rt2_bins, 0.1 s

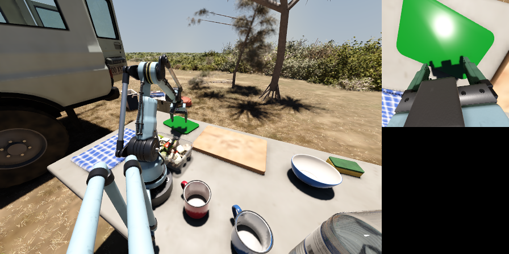R 230 412 66, 7 16 -98, 90 -43 -1, 85. Camera 31 -356 489, 30 80 -52, 94 -35 0

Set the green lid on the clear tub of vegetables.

0 132 136 124 129 126 132 25
